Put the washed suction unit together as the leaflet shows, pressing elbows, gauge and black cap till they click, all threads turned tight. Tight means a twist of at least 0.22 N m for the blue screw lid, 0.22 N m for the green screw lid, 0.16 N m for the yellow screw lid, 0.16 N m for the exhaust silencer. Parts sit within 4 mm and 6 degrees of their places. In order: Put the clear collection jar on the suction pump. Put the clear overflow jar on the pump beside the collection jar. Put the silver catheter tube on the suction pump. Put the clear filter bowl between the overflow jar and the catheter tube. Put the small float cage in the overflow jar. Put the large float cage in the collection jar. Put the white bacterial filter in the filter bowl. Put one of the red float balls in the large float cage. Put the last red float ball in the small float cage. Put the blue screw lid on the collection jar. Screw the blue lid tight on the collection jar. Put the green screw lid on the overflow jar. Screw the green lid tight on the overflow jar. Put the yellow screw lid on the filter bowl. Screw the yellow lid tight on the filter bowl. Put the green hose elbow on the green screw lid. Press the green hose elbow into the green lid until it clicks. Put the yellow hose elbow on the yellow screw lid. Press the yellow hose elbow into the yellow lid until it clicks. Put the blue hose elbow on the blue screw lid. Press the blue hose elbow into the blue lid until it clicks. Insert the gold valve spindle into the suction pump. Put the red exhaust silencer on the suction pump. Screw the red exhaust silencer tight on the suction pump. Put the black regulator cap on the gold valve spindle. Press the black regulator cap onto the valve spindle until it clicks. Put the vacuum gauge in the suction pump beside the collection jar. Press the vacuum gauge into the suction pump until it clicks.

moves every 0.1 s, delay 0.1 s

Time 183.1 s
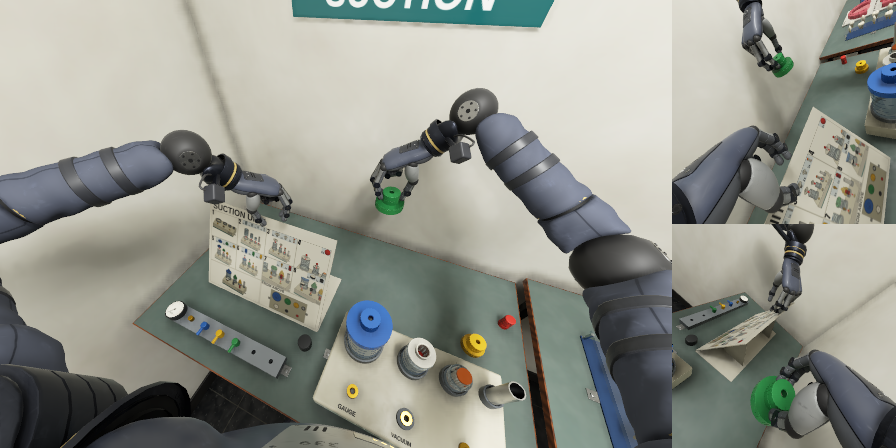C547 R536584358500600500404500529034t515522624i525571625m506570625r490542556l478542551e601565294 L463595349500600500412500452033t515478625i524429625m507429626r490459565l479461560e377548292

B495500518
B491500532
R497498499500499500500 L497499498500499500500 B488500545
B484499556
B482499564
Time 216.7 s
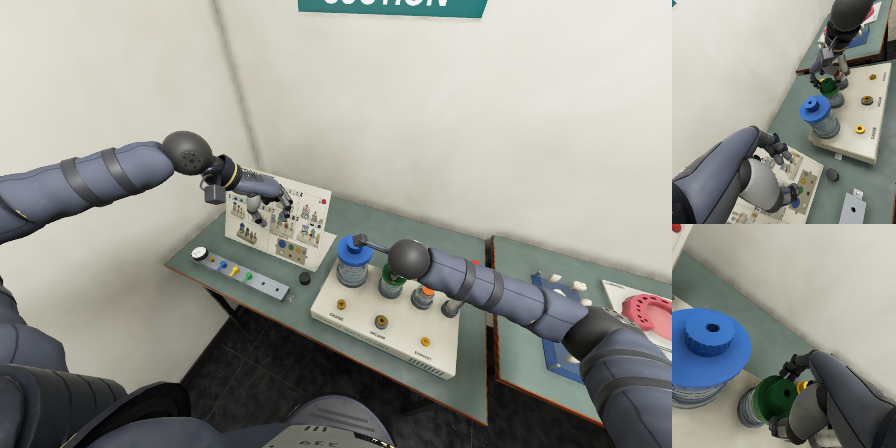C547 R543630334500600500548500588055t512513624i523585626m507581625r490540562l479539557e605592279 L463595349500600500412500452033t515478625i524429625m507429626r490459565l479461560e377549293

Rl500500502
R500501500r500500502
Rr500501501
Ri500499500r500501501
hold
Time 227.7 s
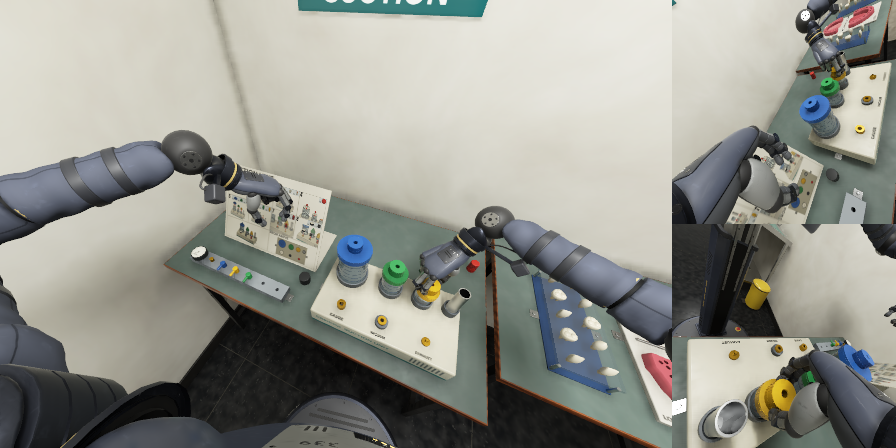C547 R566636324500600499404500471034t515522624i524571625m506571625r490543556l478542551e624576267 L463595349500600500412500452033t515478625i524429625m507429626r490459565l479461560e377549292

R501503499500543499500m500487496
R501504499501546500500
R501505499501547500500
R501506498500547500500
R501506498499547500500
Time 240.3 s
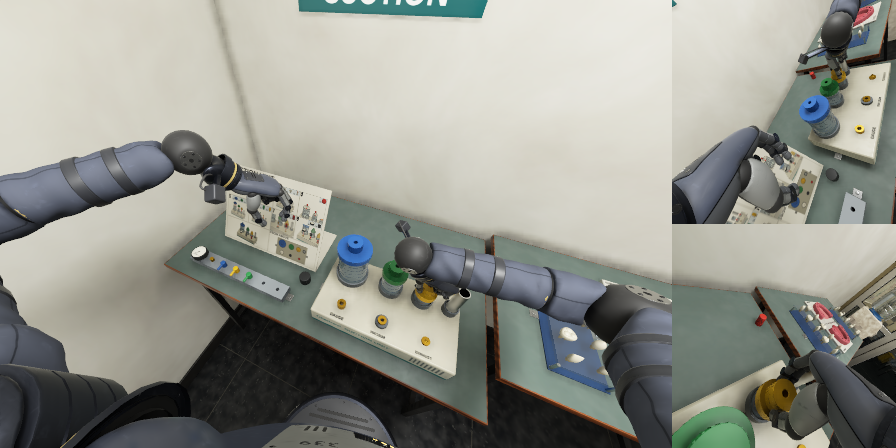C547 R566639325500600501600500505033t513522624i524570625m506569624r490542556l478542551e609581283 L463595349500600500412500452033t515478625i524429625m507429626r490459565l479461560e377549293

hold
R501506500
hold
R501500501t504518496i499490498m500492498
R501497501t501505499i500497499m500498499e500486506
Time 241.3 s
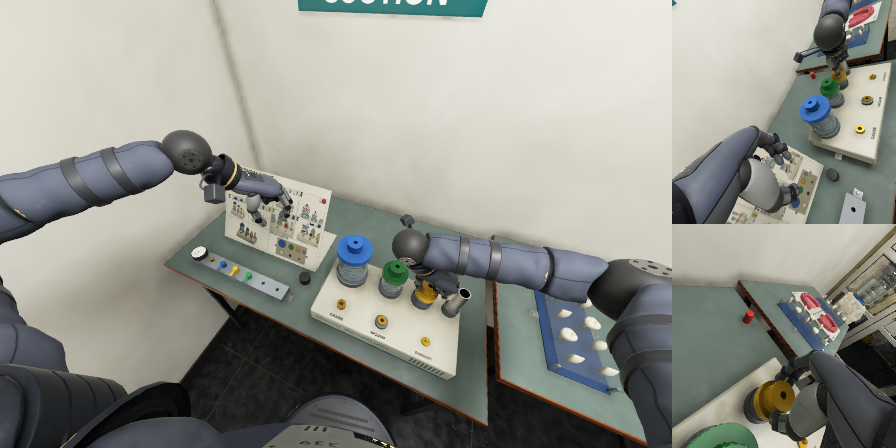C547 R565637324500600500600500499040t513518624i524573625m506573625r490543556l478542551e607572288 L463595349500600500412500452033t515478625i524429625m507429626r490459565l479461560e377549293

R501500500500458500500t502496500m500506500r500499504l501498505e517481490
R501500500500451500500r500500505l500498504
R500500499500448500500m500502500r500499505l501499506
R500500499500448500500i500501500r500499505
R500500499500448500500r500499503l501499504
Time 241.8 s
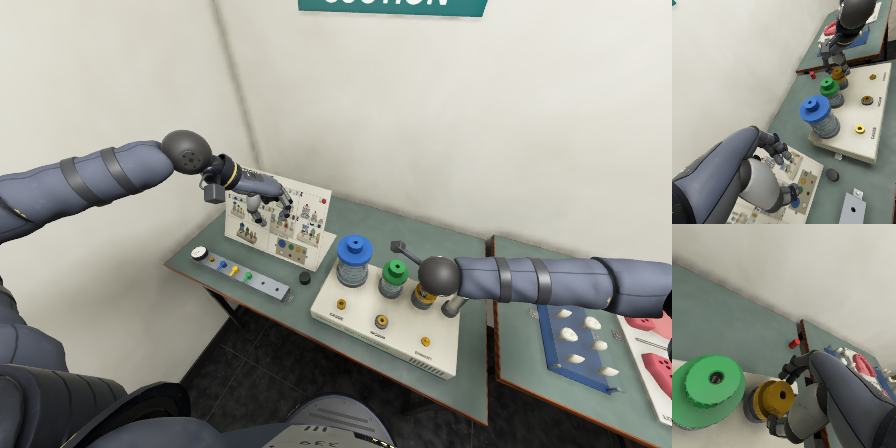C547 R566637324500600500575500566051t514513624i523579625m506579625r490541562l478540556e618562281 L463595349500600500412500453033t515478625i524429625m507429626r490459565l479461560e377549293

R500500500500447501500m500501501r500500502l500500502e529481462
R500500500500447501500l500500501
R501499500501449501500
R501499500501456501500
R501499501500466501500e507490487
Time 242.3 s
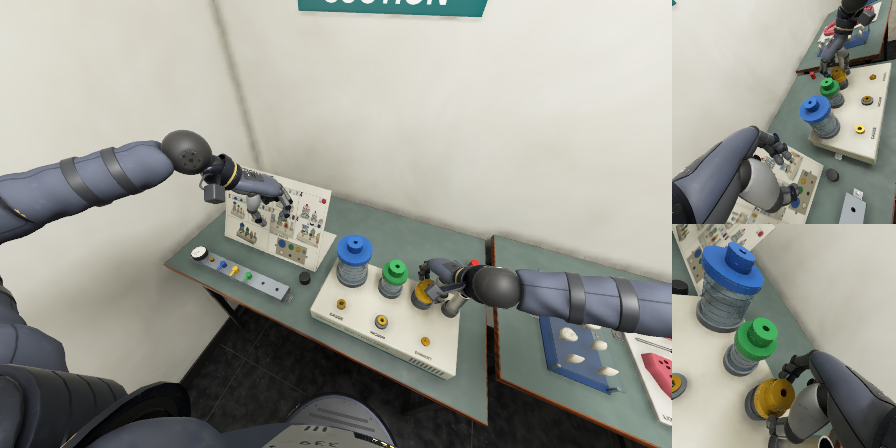C547 R565637324501600500479500598052t514513624i524580625m506581626r490541566l479539560e631553263 L463595349500600500412500452033t515478625i524429625m507429626r490459565l479461560e377549293

R501500502500482501500
R500500501
R500500500
R500500500500500500500
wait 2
Rt501505501i500495500m500495500
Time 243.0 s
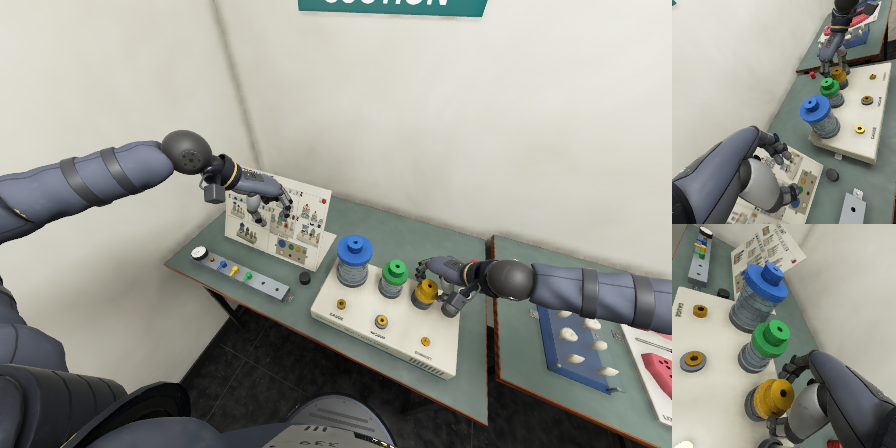C547 R566637324500600500457500590052t514513624i524580625m506581626r490541566l479539560e633550259 L463595349500600500412500452033t515478625i524429625m507429626r490459565l479461560e377549293

hold
Rt500505500i500495500m500495500
Rt500505500i500495500m500494500
Rt500504500i500495500m500494500
Rt500504500i500495500m500494500
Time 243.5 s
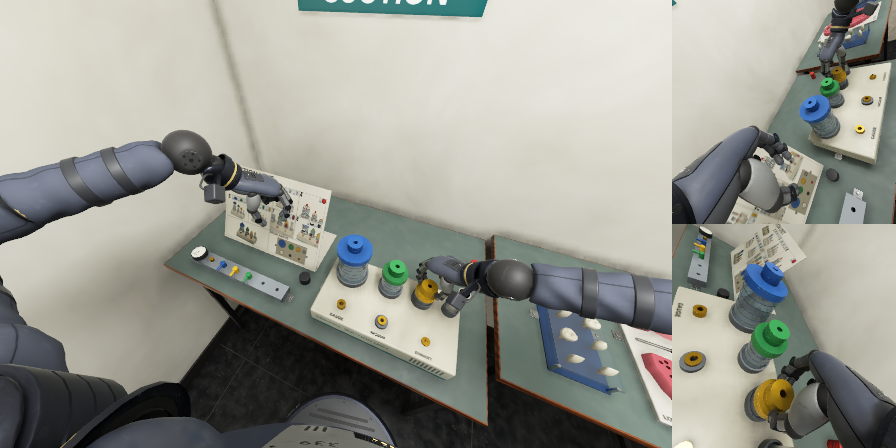C547 R566637324500600500457500590038t515520625i524573625m506573626r490541566l479539560e633550259 L463595349500600500412500452033t515478625i524429625m507429626r490459565l479461560e377549293

Rt500501500i500499500m500499500
R500503499t501511498i500495499m500496498r500500499l500500499
R500506499t502521495i499491498m500491497r500500497l501500497
R501508500t502527493i499487497m500488496
R501508499t502525493r500500497l501501497
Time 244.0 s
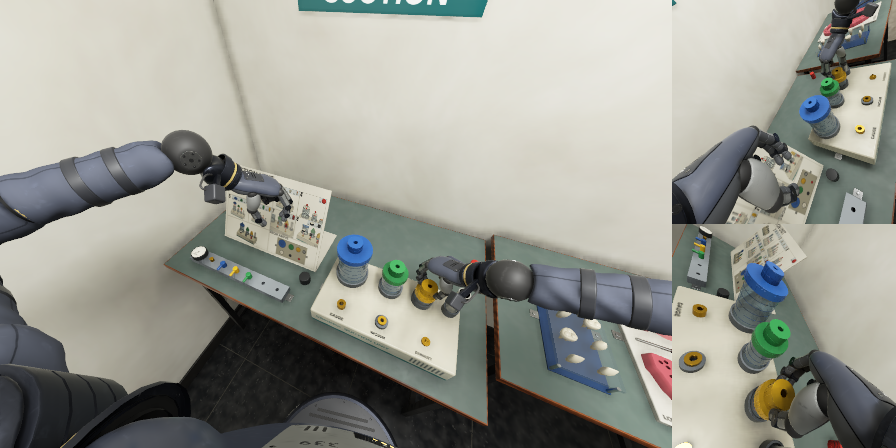C547 R565638325500600500457500590034t515522624i524572625m506571625r490541564l479539558e633551260 L463595349500600500412500453033t515478625i524429625m507429626r490459565l479461560e377549293

Rt503526493i498486497m500487496r500500497l501500498
R500507499499503500500l500500498
R500507499499515500500r500500497l500500498
R501507499499529500500
R501507499499540500500i499488497m499488496r500501497l500501498
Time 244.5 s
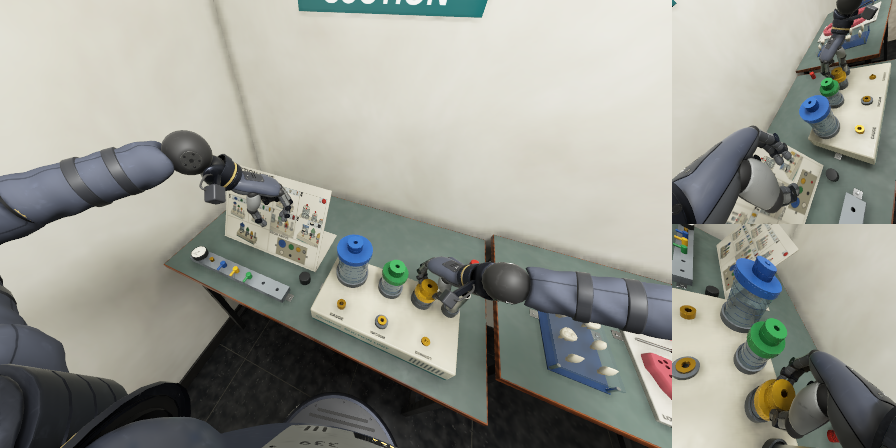C547 R565638325500600500465500594033t514522624i524571625m507570625r490540560l479540555e633553259 L463595349500600500412500453033t515478625i524429625m507429626r490459565l479461560e377549293

R501507499499546500500
R501507500499549499500
R501507500499549499500t505526492i498487497r500501498l500501498
R501508500499549500500
R501508500500549500500
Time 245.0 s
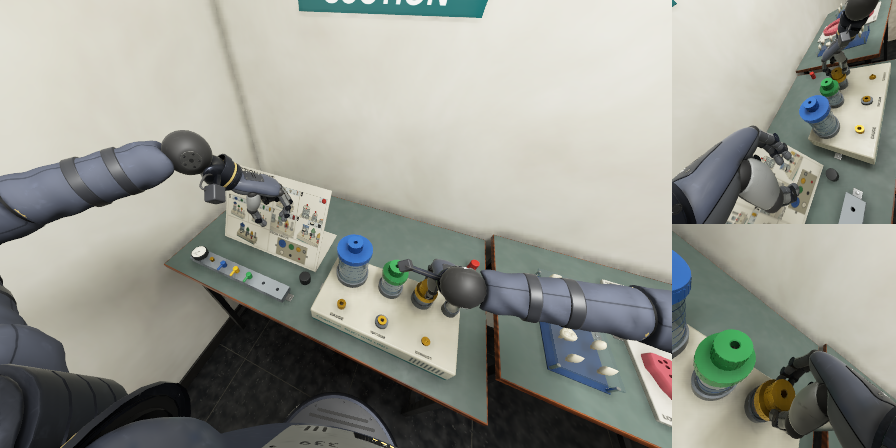C547 R566638325499600500552500585033t514522624i524570625m506570625r490542557l478541552e626566270 L463595349500600500412500452033t515478625i524429625m507429626r490459565l479461560e377549293

R501507500499549499500
R501507500499549499500
R501507500499547500500
R501507500499541500500
R501507500499531500500
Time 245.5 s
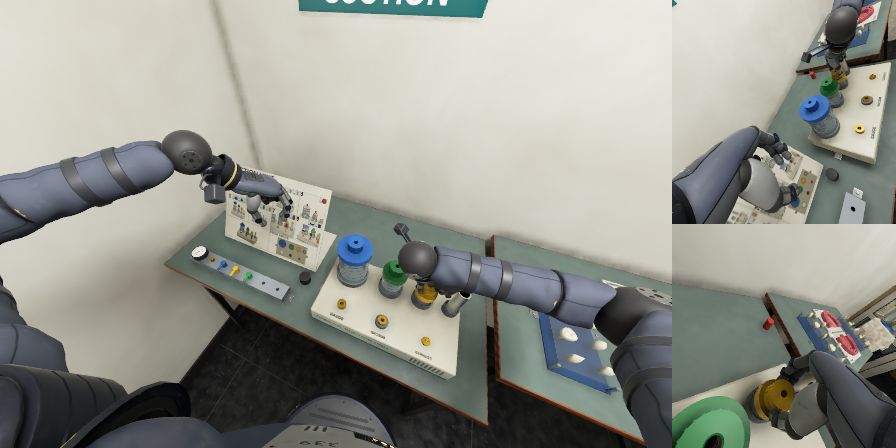C547 R566638325499600501599501515033t514522624i524570625m506569624r490542556l478542551e611580281 L463595349500600500412500452033t515478625i524429625m507429626r490459565l479461560e378549293

R501506500499517499500
hold
hold
hold
R501498501t503516497i499492499m500493499r500501500
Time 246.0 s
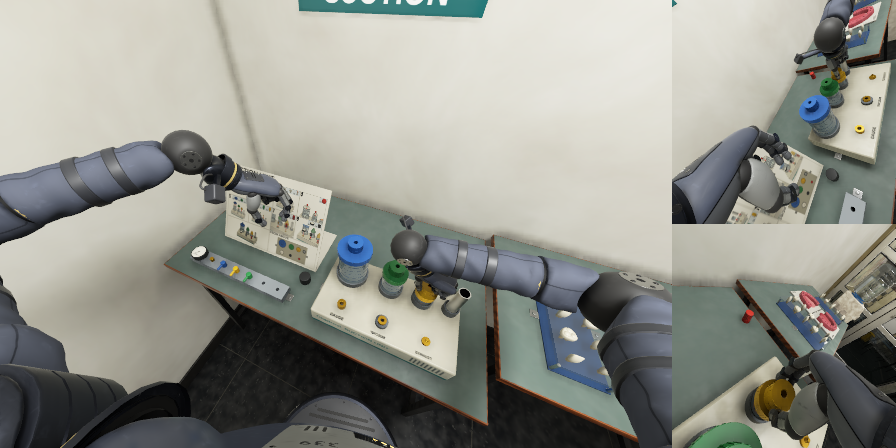C547 R566638325500600501600500494033t515522624i524570625m506569624r490542556l478542551e607578286 L463595349500600500412500453033t515478625i524429625m507429626r490459565l479461560e377549293

R501497500t500503500i500499500m500499500r500501500e501486505
R501498500t499499500i500501500m500501500r500499500e501486505
R500498500500498500500t499498499i500502499m500502499r500499500e501487504
R500499500500486500500t500497499i500503499m500503499e505485501
R500499500500472500500t500495500i500506500m500506500r500500501l500499501
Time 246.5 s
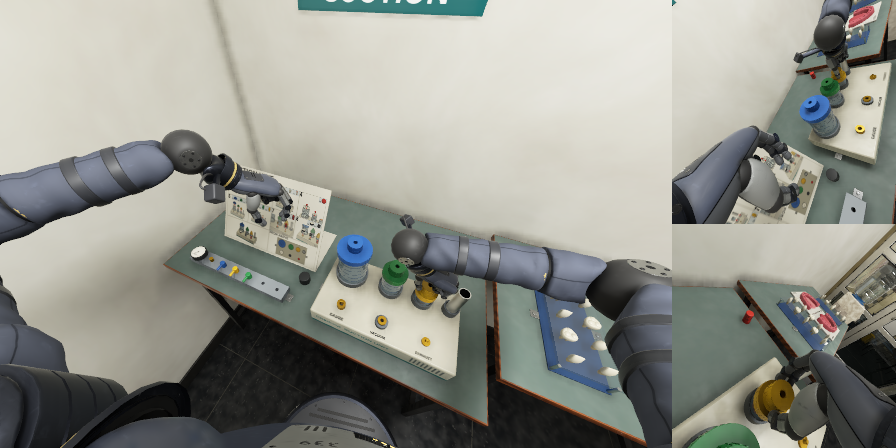C547 R565637324500600500600500498038t515519624i524573625m506572625r490542556l478542551e607572288 L463595349500600500412500452033t515478625i524429625m507429626r490459565l479461560e377549292

R501500499500460500500t500494501i500507501m500508501r500498503e518481490
R501500499500452500500t500496501r500499506l501498505
R500500499500448501500r500499504l501499504
R500500499500447501500r500500503l501498504
R500499500500447500500r500500502l500500504
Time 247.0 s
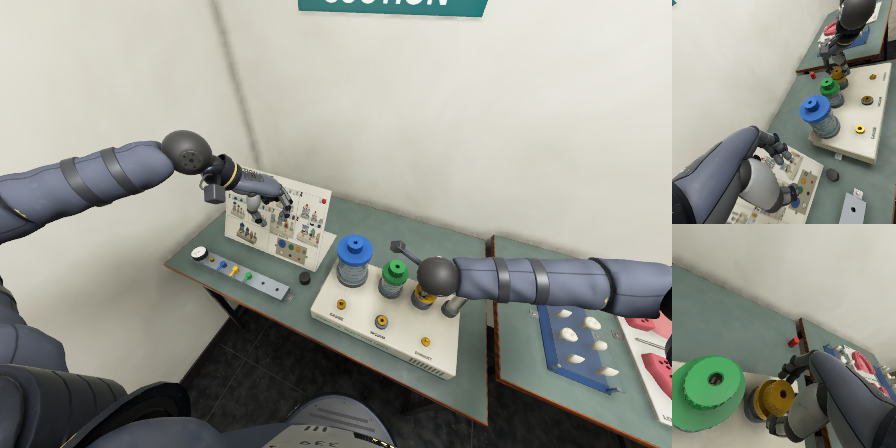C547 R565637324500600500570500572052t515513625i524580626m506580625r491540561l479539555e617563281 L463595349500600500412500453033t515478625i524429625m507429626r490459565l479461560e377549293

R500499500500448500500e528481464
R500500500500448500500r500500502l500500503
R501500500500449501500r500500502
R501500500500455501500r500500502
R501499501501464501500e508488486
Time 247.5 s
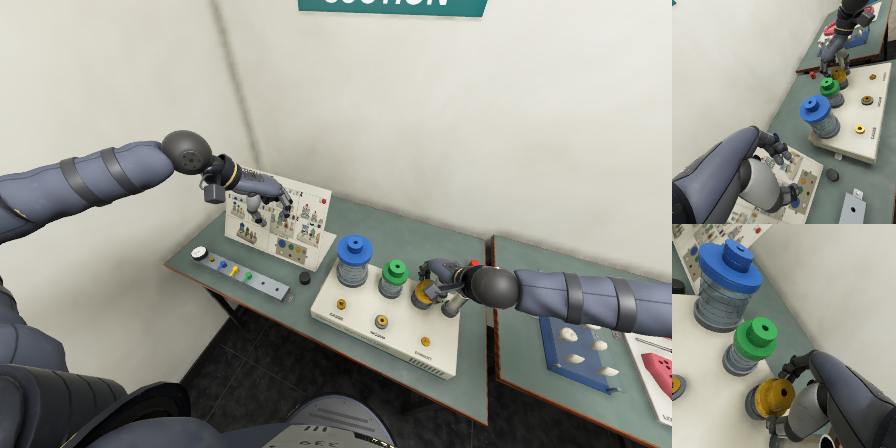C547 R566637324501600499481501598052t515513625i524580626m506580625r491540565l479539560e631553263 L463595349500600500412500452033t515478625i524429625m507429626r490459565l479461560e377549293

R501499502501480501500r499500501
hold
Rr500500501
R500500500500500500500
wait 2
Rt500504500i500495500m500496500
Rt500505500m500495500
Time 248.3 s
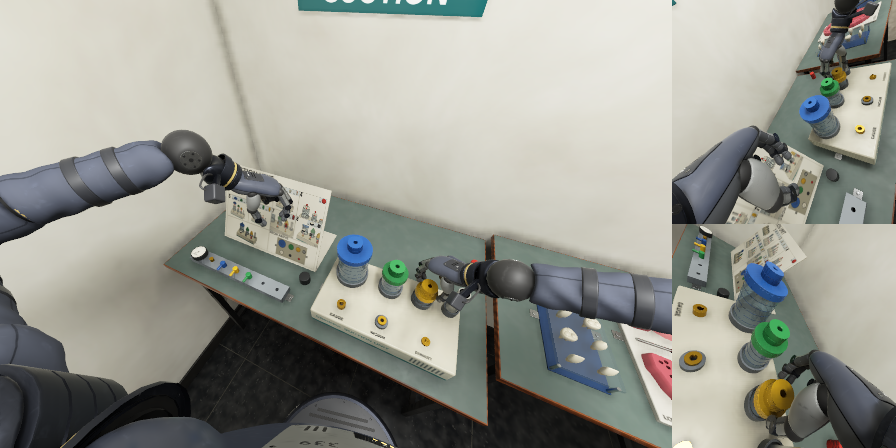C547 R566637324500600500457500590052t515513625i524580626m506580625r490540566l479539560e632550260 L463595349500600500412500452033t515478625i524429625m507429626r490459565l479461560e377549293

Rt500505500i500494500m500495500
Rt500505500i500494500m500495500
Rt500505500i500494500m500495500
Rt500505500i500493500m500495500
Rt500500499i499499500m500495500
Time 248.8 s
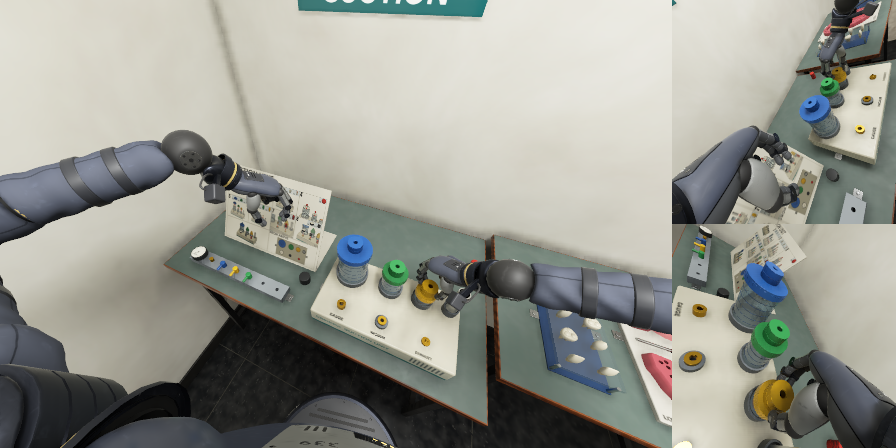C547 R566637324500600500457500590039t515519625i524573626m506573625r490540566l479539560e632550260 L463595349500600500412500452033t515478625i524429625m507429626r490459565l479461560e377549293

R500503499t501507499i499495499m500498499r500500499
R500506499t502517496i499491497m500494497r500500497l500501498
R500508499t502526493i499486496m500490496l501500497
R501508499t503526493i498486496m500489496r500500497l501501497
R501507499r500500497l501501497
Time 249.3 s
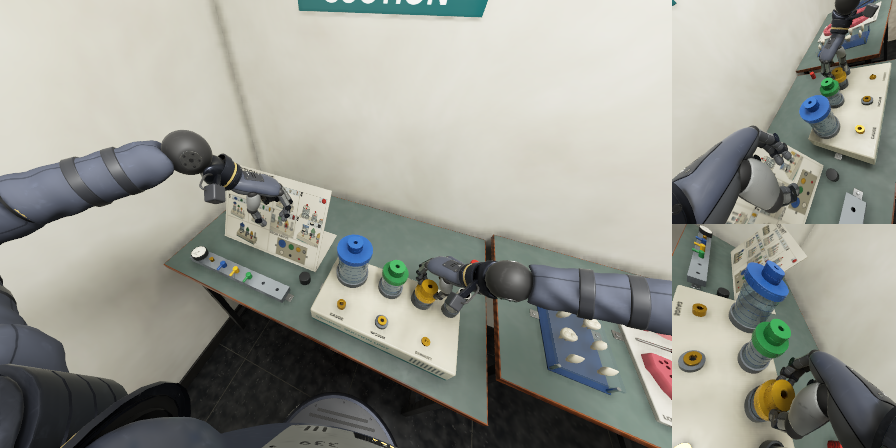C547 R565638325500600501457499590034t514521624i524570625m506570625r490540564l479539558e632551260 L463595349500600500412500453033t515478625i524429625m507429626r490459565l479461560e377549293

R501507499499502500500r500500497
R501507499499514500500r500500497l500500498
R501507499499528500500r500500497l500500498
R501507499499539500500
R501507499499546500500r500501498l500501498
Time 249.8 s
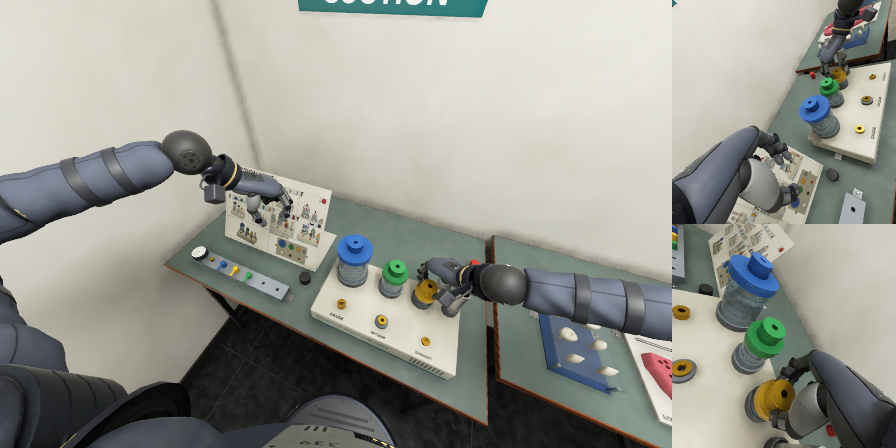C547 R566638325500600500475500597034t514522624i524570625m506570624r490540559l479540554e632555260 L463595349500600500412500453033t515478625i524429625m507429626r490459565l479461560e377549293

R501508499499549500500
R501507499500549500500
R501507500499549499500r499501499l500501498
R501507500499549499500
R501507500499549500500
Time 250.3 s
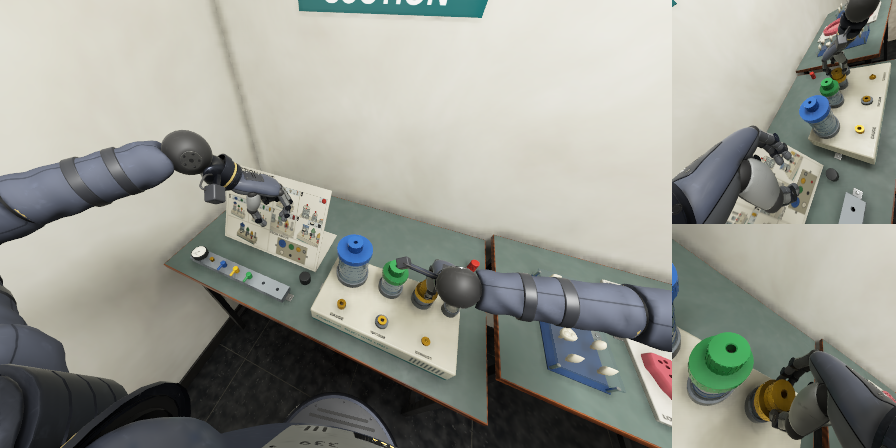C547 R566638325499600500558500581034t514521624i524570625m506570624r490541557l479541552e623569273 L463595349500600500412500452033t515478625i524429625m507429626r490459565l479461560e377549293

R501507500499549500500t505526493r500501499
R501507500499547499500
R500508500499542499500
R501507500499533500500
R501507500499518500500
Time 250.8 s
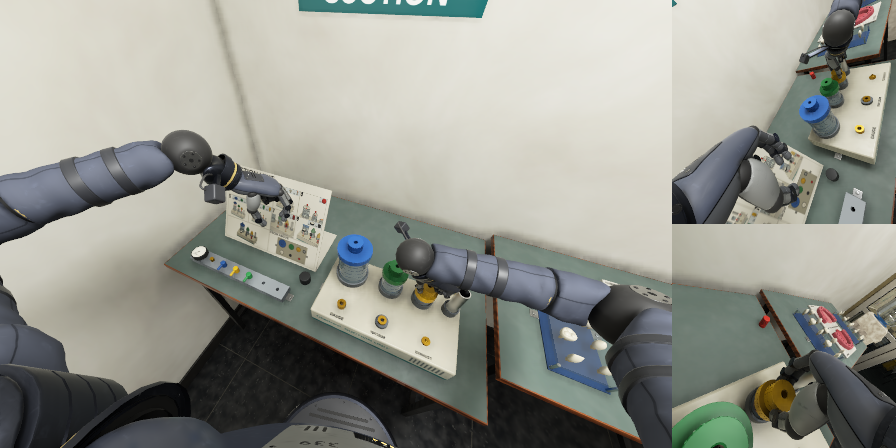C547 R566638325500600501600500510033t514521624i524570625m506570624r490542556l478542551e609580284 L463595349500600500412500452033t515478625i524429625m507429626r490459565l479461560e377549293

hold
hold
R501499501t505523494i499488497m499491498r500501500
R501497500t502511498i499494499m500496499e501484506
R501498500t499500500i499500500m500500499r500499500e500485506
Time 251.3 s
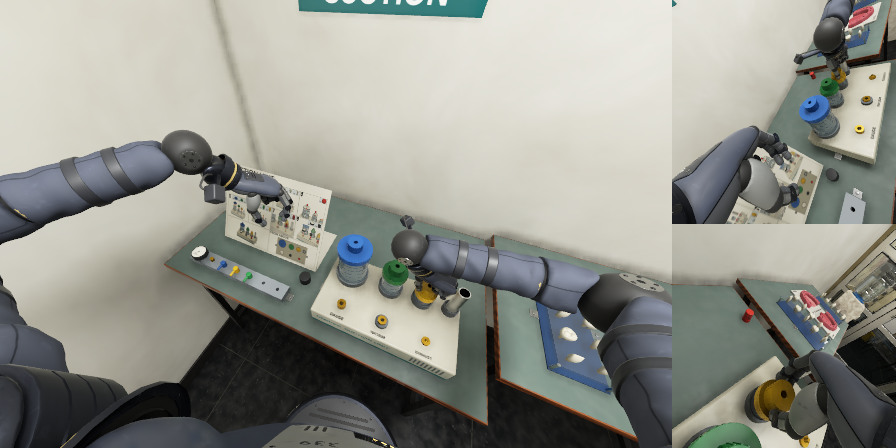C547 R566638325500600500600500494034t515521624i524570625m506570624r490542556l478542551e607577286 L463595349500600500412500453033t515478625i524429625m507429626r490459565l479461560e377549293

R500498500500498500500t498498500i500501500m501502500r500499500e500486505
R500499500500486500500t499498500i500503500m500503500e503483503
R500499500500472500500t500497500i500504500m500504500
R501499499500460500500t500494500i500507500m500507500r500499502l500499501
R501500499500452500500t501495500i500506500r500499506l500498505e523480484
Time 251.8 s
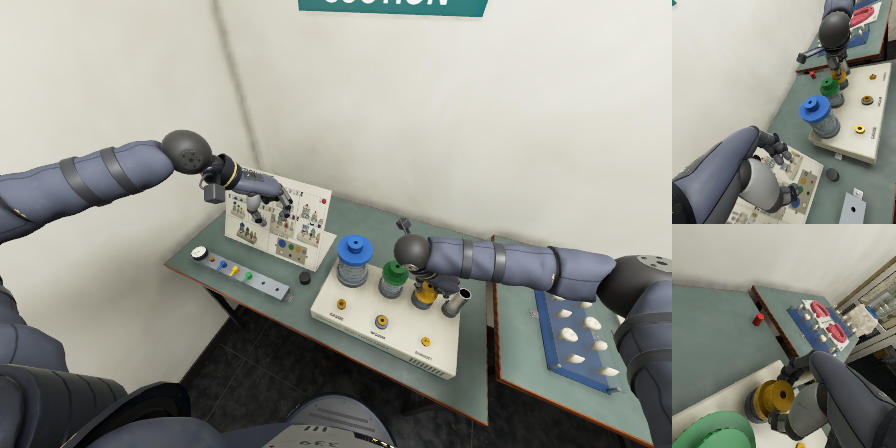C547 R566637324500600500599500515040t514518624i524574625m506573624r490542556l478542551e609569287 L463595349500600500412500452033t515478625i524429625m507429626r490459565l479461560e377549293

R500500500501448500500m500505501r500499506l500499504
R500500500501447500500i500502500l501499506
R500500499500448500500r500500502
R500499499500448501500r500500502l501499504
R500499500500447501500r500500502l500500502e525481463
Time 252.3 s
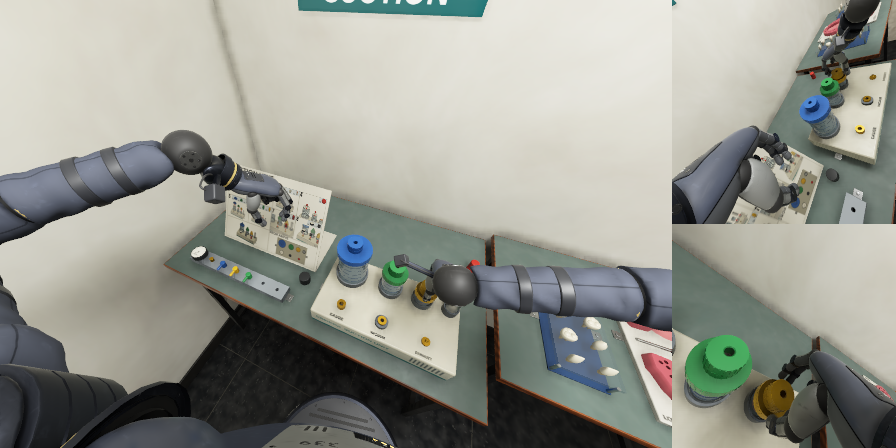C547 R566638324501600500546500589052t515513624i524580625m506580625r490541563l479539557e624559274 L463595349500600500412500453033t515478625i524429625m507429626r490459565l479461560e377549293

R501500500500449501500r500500502l500500501
R501500500500456501500r500500502
R501499501500465501500e507491486
R500499502501479501500
hold
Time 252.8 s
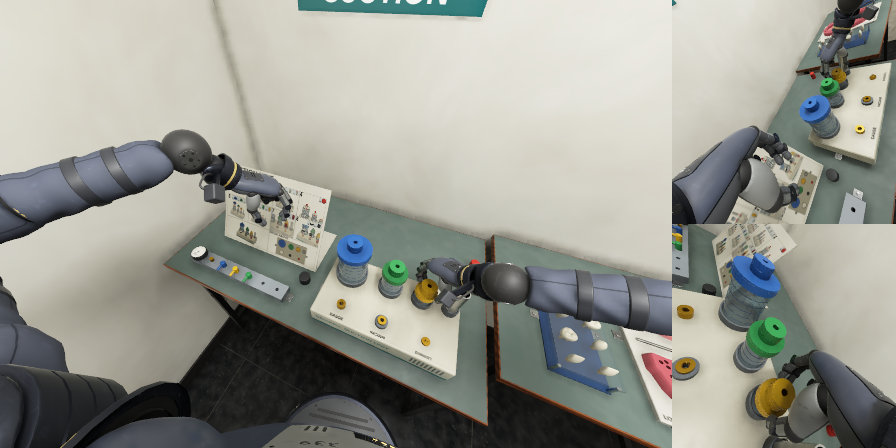C547 R565637324500600499463501593052t515513624i524580625m506580625r490540566l479539559e632550260 L463595349500600500412500452033t515478625i524429625m507429626r490459565l479461560e377549293

hold
hold
Rt500505500i500495500m500495500
hold
Rt500505500i500495500m500495500
Rt500504500i500495500m500495500
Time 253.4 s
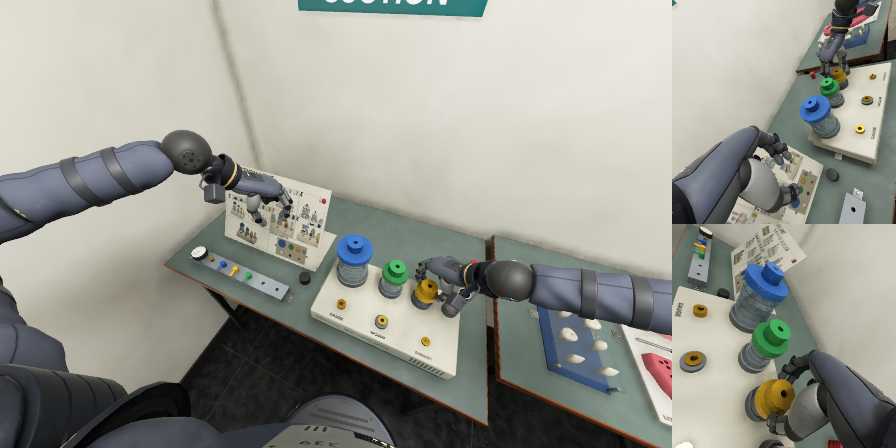C547 R565637324500600500457500590045t515516624i524576625m506576625r490540566l479539559e633550259 L463595349500600500412500452033t515478625i524429625m507429626r490459565l479461560e377549293

Rt500504500i500495500m500495500
Rt500504500i500495500m500495500
Rt500501500i500499500m500499500
R501503500t501516497i499493499m500493498r500500499l500500499
R501506500t503531490i498485496m499486494r500500497l500500497
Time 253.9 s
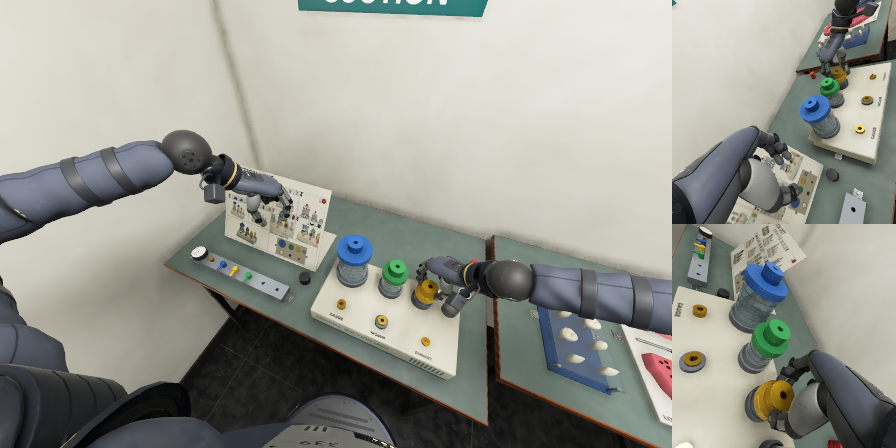C547 R565637324500600500457500590037t515519625i524571626m506572626r490540566l479539559e633550259 L463595349500600500412500452033t515478625i524429625m507429626r490459565l479461560e377549293

R500507499t504541484i497479493m499480491l501500497
R501509499t504539484m499481492r500500497
R501512500t504540484i498479493m500479492r500500497l501501498
R502514500m500480493l500500498
R502516499r500500497l500500498
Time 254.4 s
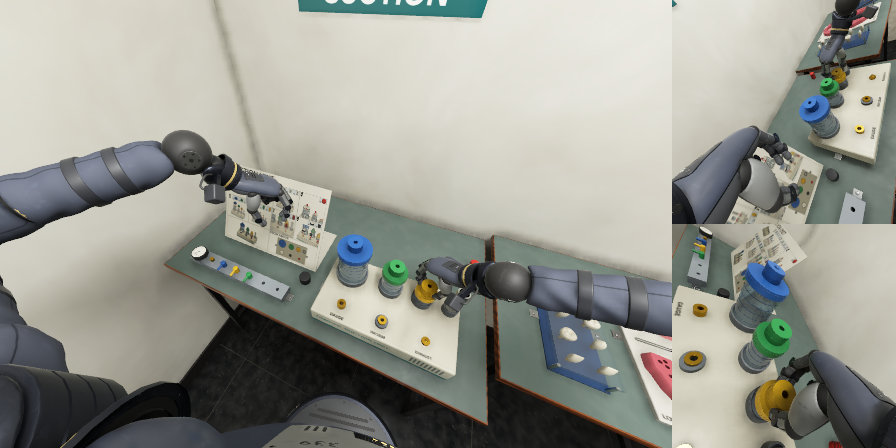C547 R565638325499600501457499590033t515522624i524569625m505570624r490540562l479540556e633552261 L463595349500600500412500453033t515478625i524429625m507429626r490459565l479461560e377549293

R502518499r500500497l500500498
R503518499
R503520499r500501497l500501498
R503521499
R503521499498508499500
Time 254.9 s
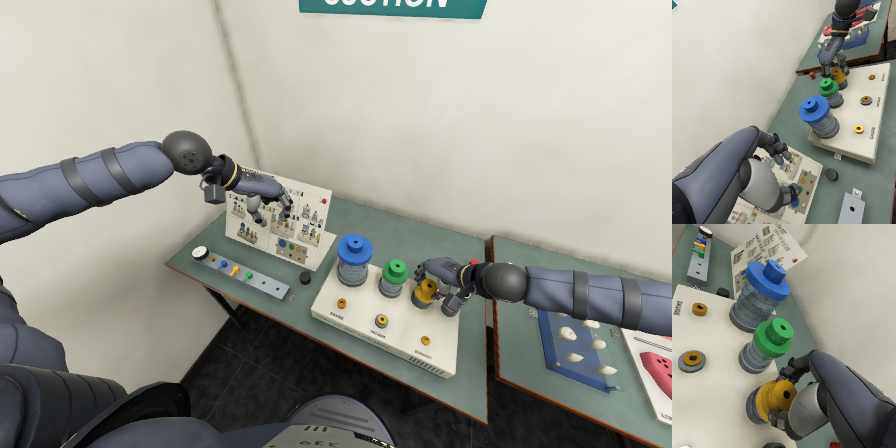C547 R565639326500600502457498590032t515521624i525568624m506569624r491541558l479540553e633553262 L463595350500600500412500453033t515478625i524429625m507429626r490459565l479461560e378549294

R503522498498521500500i497482495r499501499l500501499
R504521498498534500500
R504521498499543500500
R504521499499548500500r500502499
R504522498499550501500
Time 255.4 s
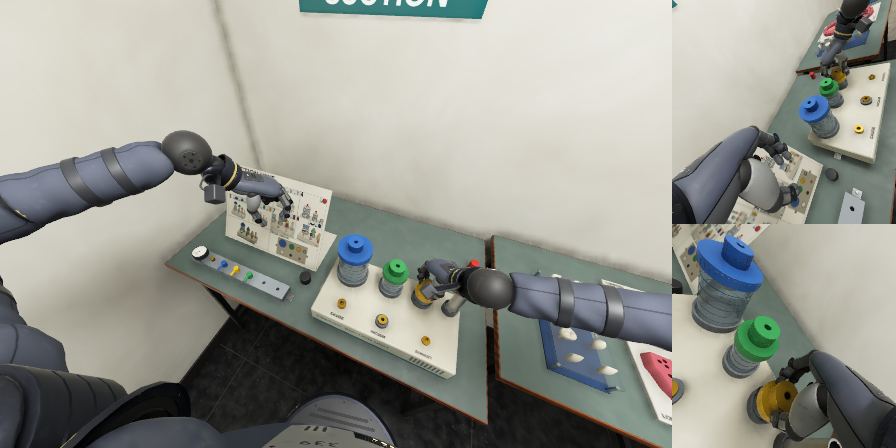C547 R565640326500600500499500600032t513520624i525567624m506569624r490542556l478542551e631562263 L463595350500600500412500452033t515478625i524429625m507429626r490459565l479461560e378549294

R504522498499550500500
R503522498499549500500
R503522497499549499500
R503522497498549499500
R503522496498549500500
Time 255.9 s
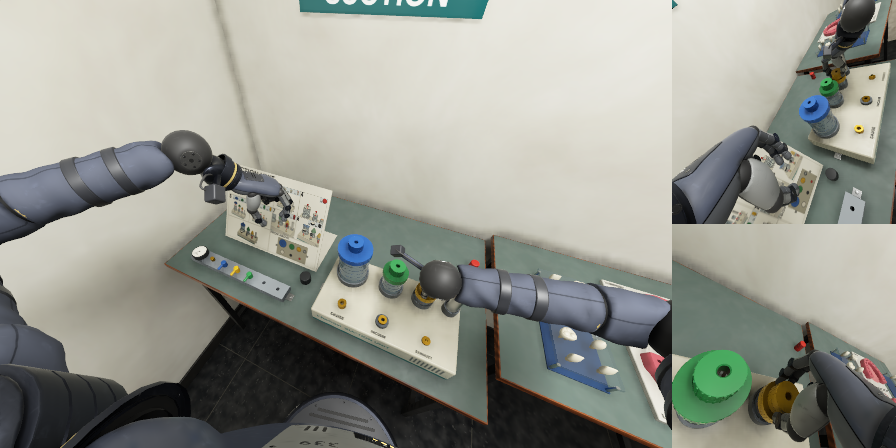C547 R566640326499600502571500570032t508521623i525566624m506570624r490543556l478542551e619577276 L463595350500600500412500452033t515478625i524429625m507429626r490459565l479461560e378549294

R502523495498545500500
R502522495498539500500
R501522495498526500500
R501522495497512500500
Rt517541486
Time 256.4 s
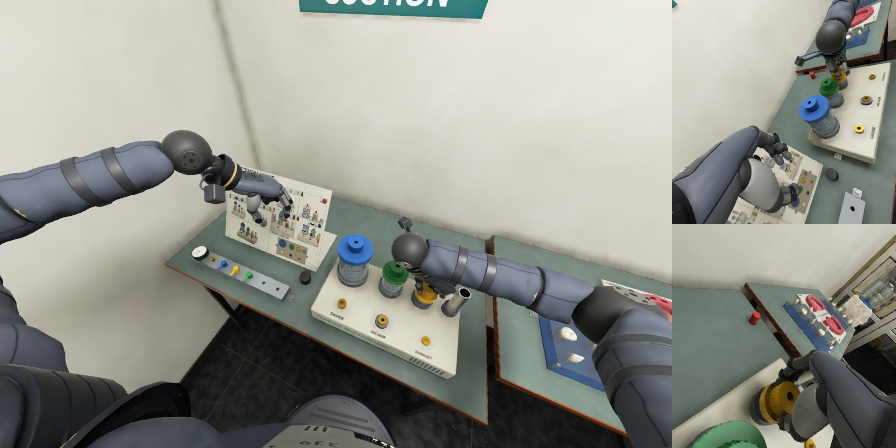C547 R566640327500600502600500497030t501522622i525563623m507571623r490543556l478542551e607583285 L463595349500600500412500452033t515478625i524429625m507429626r490459565l479461560e378549294

hold
hold
R501498498t512528494i497491498m499486497e503479508
R501494495t503507500i499498500m500496500e503473510
R501497496t497499499i500499499m500500499e503483505
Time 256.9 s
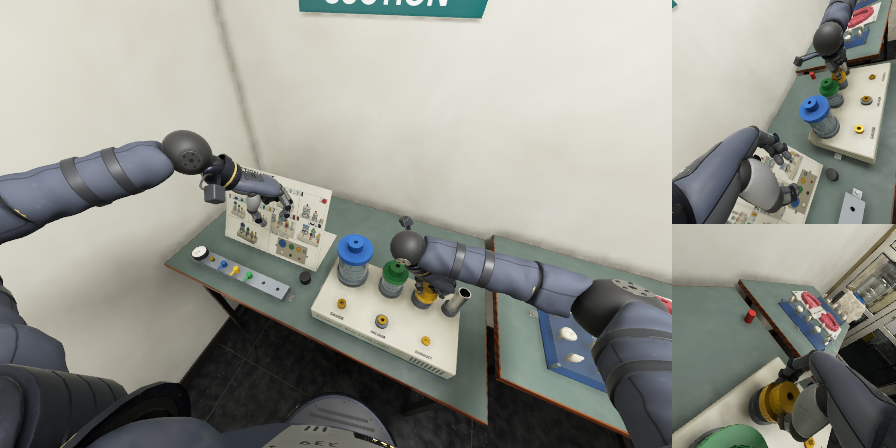C547 R566639326500600500600500495031t504522623i525565624m506572625r490543556l478542551e607578287 L463595349500600500412500453033t515478625i524429625m507429626r490459565l479461560e377549293

Rt496498499i500500499m500501499e501492502
Rt498497499i500502500m500503499e500491503
Rt501495499i500505500m500505499r500499501l500500501
R500500501t508491501i500513501m500510501r500498504l500500503
R500500501t510494502i499514501m500507501r500499503l500499503
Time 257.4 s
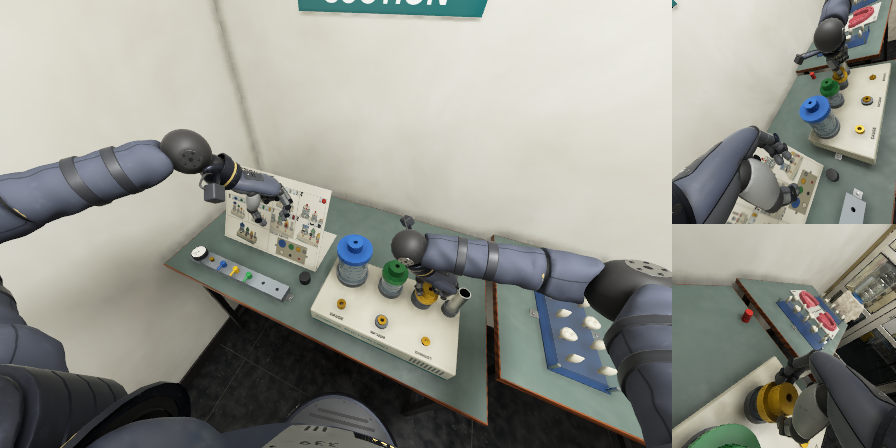C547 R566638324500600500600500494039t501517622i525568624m506575624r490543556l478542551e607572288 L463595349500600500412500452033t515478625i524429625m507429626r490459565l479461560e377549293

Rt510498502i499509501m500502501r500498506l501498505
Rt506501501r500499504l500499503
Rt504502500i499500500r500500504l500500503
R500499500t502501500r500500502l500500502e500494502
R500498500r500500502e500491503
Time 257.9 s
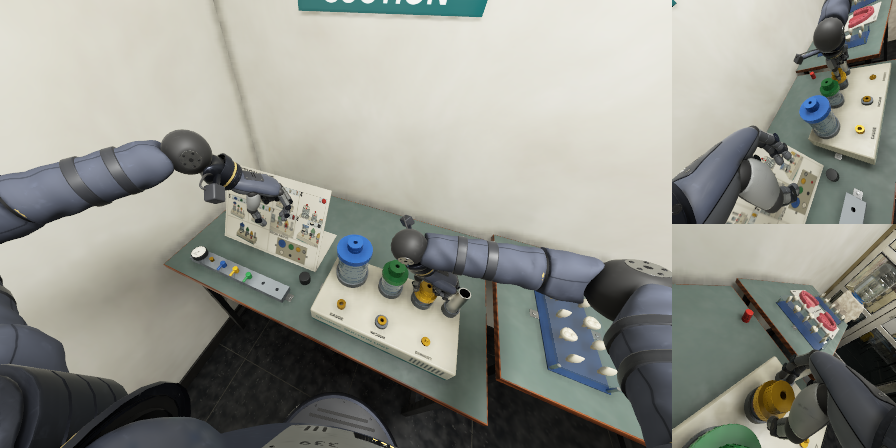C547 R566638324500600500600500494053t513513624i524581625m506580625r490541563l478540557e607572288 L463595349500600500412500453033t515478625i524429625m507429626r490459565l479461560e377549293

R500498500501500500500r500500502e500491503
R500500499501498500500t501500500r500500502l501500501e501492502
R500500500500488500500e505491499
R501500500500475500500r500499501
R501500500500463500500l500499501
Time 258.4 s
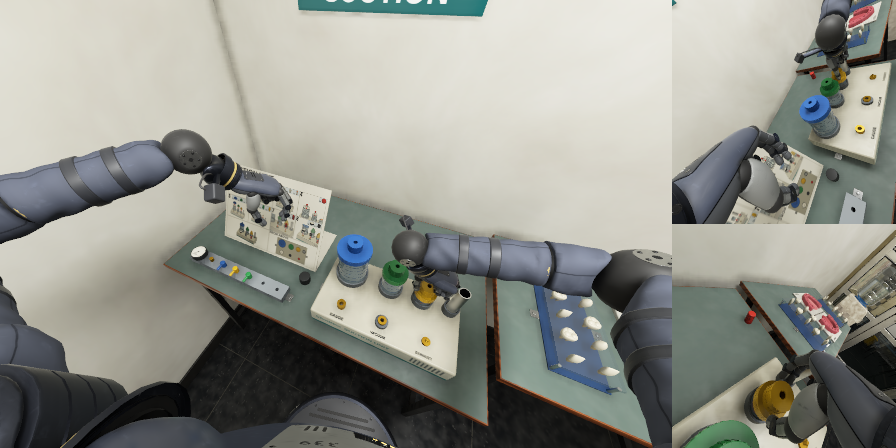C547 R566637324500600500600500502052t515513624i524580625m506580625r490541566l479540559e608567289 L463595349500600500412500452033t515478625i524429625m507429626r490459565l479461560e377548293

R500501499500456500500e521482486
R500500499500453500500
R500500500500453500500
R500500500500453500500
R500500499501452500500
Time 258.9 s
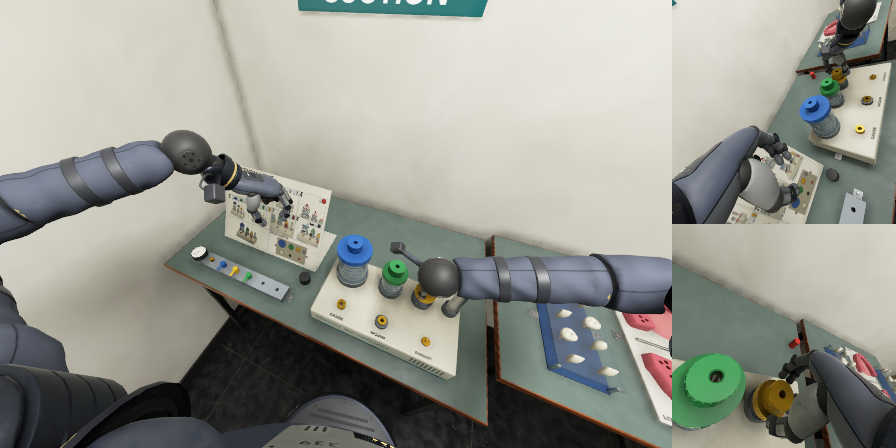C547 R566638324500600500569500572052t515513624i524580625m506580625r490540566l479539560e619559280 L463595349500600500412500453033t515478625i524429625m507429626r490459565l479461560e377549293

R500500499501452501500e527484464
R500500500500454501500
R500499500500460500500
R501499501501468500500e511492480
R501500501501482501500
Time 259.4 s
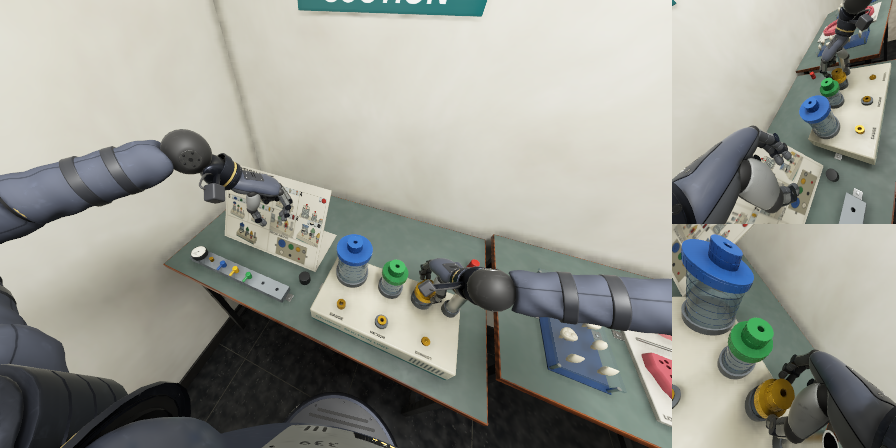C547 R565637324500600500491500600052t515513624i524580625m506580625r490540566l479539560e630551264 L463595349500600500412500452033t515478625i524429625m507429626r490459565l479461560e377549293

R501500501500494501500
hold
hold
Rt500504500i500496500m500496500
Rt500505500i500495500
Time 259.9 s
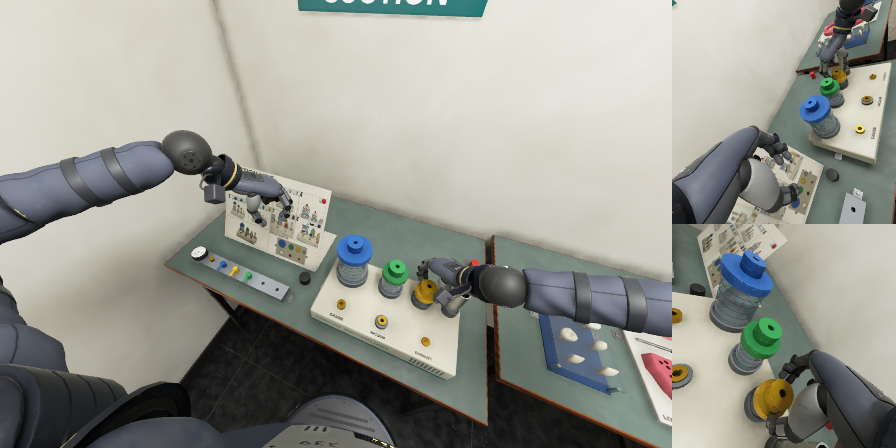C547 R566637324500600501475499597052t515513624i524580625m506580625r490540566l479539560e632551261 L463595349500600500412500452033t515478625i524429625m507429626r490459565l479461560e377549293

Rt500505500m500496500
Rt500504500i500496500m500496500
Rt500504500i500496500m500496500
Ri500496500m500496500
Rt500503500i500496500m500496500
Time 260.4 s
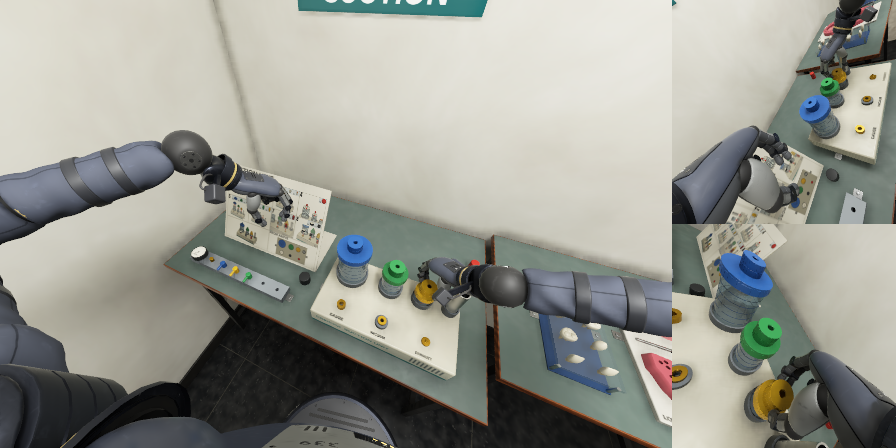C547 R566637324500600501475499597039t515520624i524573625m506573625r490540566l479539560e632551261 L463595349500600500412500452033t515478625i524429625m507429626r490459565l479461560e377549293

R500502499t500499500i500501500m500496500
R500504499t501514497i499494499m500494498r500500498l500500499
R500507500t503530491i498487497m499488496r500500497l501500497
R500508500t504541484i498480494m499482493r500500497
R500510499r500500497l501501497
R500512499t504539485i498480494m500481493r500500497l501500497
